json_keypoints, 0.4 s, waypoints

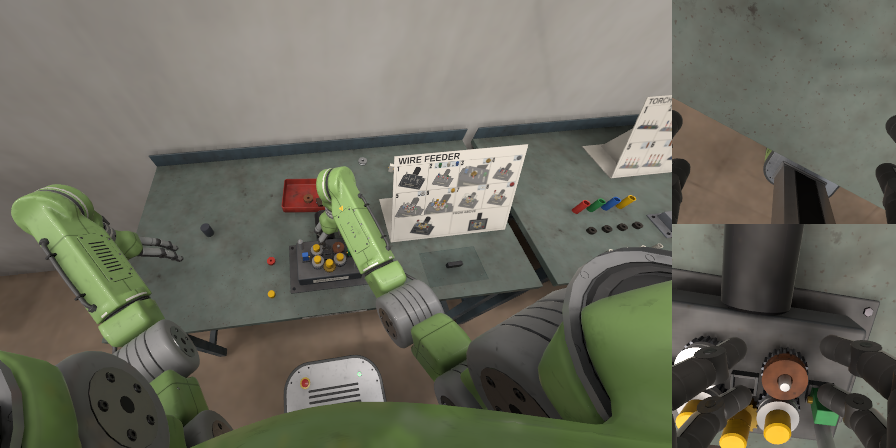R 492 -66 106, 0 0 -100, 16 -99 0, 47, tips 18 -31 147, 18 31 147, -18 31 147, -18 -31 147. L 419 423 205, 0 0 -100, 49 -87 0, 126, tips 18 74 147, 18 -74 147, -18 -74 147, -18 74 147. Base. Head -8 58. Camera 102 -8 825, 52 -8 -85, -14 -99 0
{"right": {"points": [492.1, -66.0, 226.4, 486.7, -33.5, 106.3, 497.5, -99.2, 106.5], "thumb": [18.3, -31.2, 146.7], "index": [18.4, 31.3, 146.6], "middle": [-18.4, 31.0, 146.6], "ring": [-18.4, -31.2, 146.6]}, "left": {"points": [418.9, 423.3, 325.0, 454.5, 359.5, 205.0, 383.3, 487.0, 205.0], "thumb": [18.4, 74.0, 146.6], "index": [18.4, -74.1, 146.5], "middle": [-18.4, -74.1, 146.5], "ring": [-18.4, 74.1, 146.5]}, "base": [0.0, 0.0, 0.000], "head": [-0.141, 1.012]}

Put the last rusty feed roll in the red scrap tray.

{"right": {"points": [492.4, -65.8, 215.5, 487.5, -33.6, 95.3, 498.2, -99.1, 95.7], "thumb": [18.3, -31.5, 147.0], "index": [18.4, 31.0, 146.9], "middle": [-18.4, 32.2, 145.3], "ring": [-18.4, -31.2, 146.1]}, "left": {"points": [418.5, 422.5, 325.4, 454.0, 358.9, 205.3, 383.1, 486.6, 205.5]}, "base": [0.3, 0.2, 0.000], "head": [-0.143, 1.009]}
